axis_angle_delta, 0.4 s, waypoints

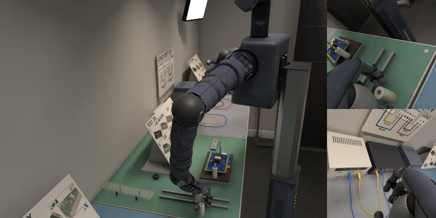R 410 -359 312, 1 0 -100, 88 -48 1, 24, tips 16 20 106, 16 74 107, 6 43 74, -10 40 66, -21 39 59. L 130 379 38, 0 0 -100, 27 96 0, 38, tips 15 -21 125, 24 -73 126, 7 -73 125, -10 -40 66, -21 -39 59. Base. Camera -250 1221 822, 50 -78 -36, -85 -53 -5

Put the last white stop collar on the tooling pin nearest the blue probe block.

right position: 0.0 0.0 0.0; gripper: 2.4; thumb: 0.0 0.0 0.0; index: 0.0 0.0 0.0; middle: 0.0 0.0 -0.1; ring: 0.0 0.0 0.0; little: 0.0 0.0 0.0
left position: 0.0 0.0 -0.1; rotation: 0.70 -0.63 -0.35 0.1; gripper: 2.7; thumb: 0.0 -0.6 0.0; index: 0.0 0.7 -0.1; middle: 0.0 0.5 0.0; ring: 0.0 0.0 0.0; little: -0.1 0.0 -0.1
base: 0.0 0.0 0.0
